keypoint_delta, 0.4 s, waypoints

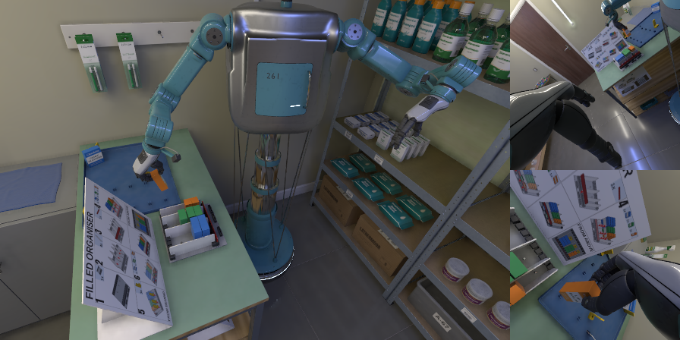R -310 648 739, 12 87 47, -85 34 -41, 21, tips 15 28 124, 21 65 125, 4 65 125. L 495 435 723, 0 100 0, 84 0 55, 96, tips 15 12 123, 21 -106 124, 4 -106 125. Base. Camera 857, 4 63 77, 100 -6 0

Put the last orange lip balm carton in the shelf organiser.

R559529471482511489505498503t500510498i500494498m500496499 L500500500499500500500500500t500500500i500500500m500500500 B500500500
